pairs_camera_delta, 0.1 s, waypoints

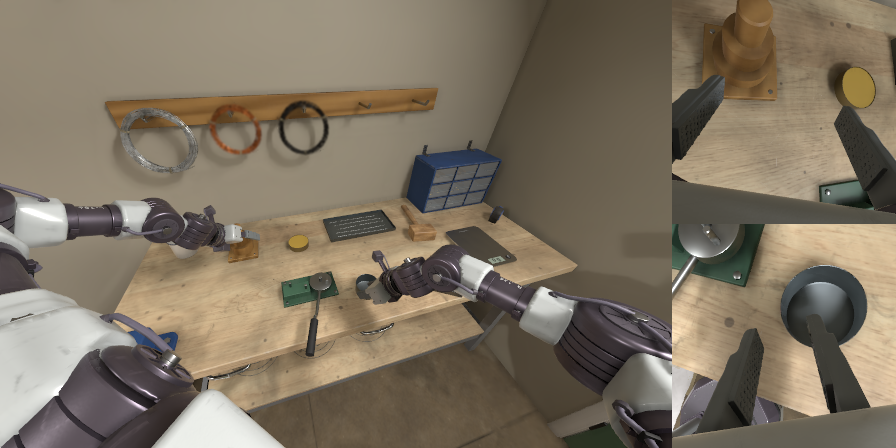R 89 206 695, -42 38 82, 71 -43 56, 40. L -324 53 761, 10 16 98, 98 -17 -7, 104. Camera 642, 0 -79 -61

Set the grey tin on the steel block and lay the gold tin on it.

R: position x=-6 y=+6 z=+12 rotation rx=+0.0 ry=+0.1 rz=-0.6 | L: position x=-1 y=+1 z=+0 rotation rx=-0.3 ry=+0.1 rz=-0.4
